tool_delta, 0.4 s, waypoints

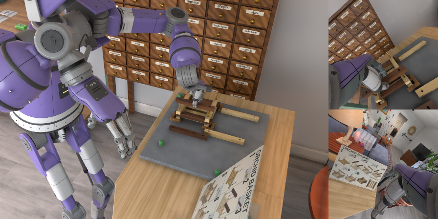R -102 493 523, 0 100 0, 81 0 -59, 96, tips 15 -12 123, 21 106 124, 4 106 125, -13 107 122. L 151 811 1056, 1 100 3, -38 3 -92, 13, tips 15 -32 124, 24 -60 125, 6 -60 125, -10 -42 56. Base. Camera 927, 2 63 78, 100 -3 0

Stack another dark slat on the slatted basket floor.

R500500500 L500501532500500500487t501486496i499506498m499509496r500500500 B500500500
